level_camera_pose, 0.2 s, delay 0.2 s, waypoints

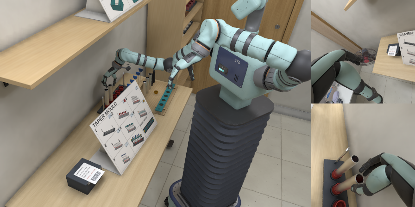R -233 917 1357, 1 100 -4, -89 -1 -45, 33, tips 13 16 105, 18 62 105, 3 62 105. L 117 515 801, 0 100 0, 86 0 51, 81, tips 13 10 103, 18 -89 104, 3 -90 105. Base. Camera 1067, 3 61 79, 100 -5 0
R442729589501600496411499455033t500500500i500500500m500500500 L529629450500600500586500551081t500500500i500500500m500500500 B500500500

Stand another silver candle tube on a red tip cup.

R450721594501600496411499455033t500499500
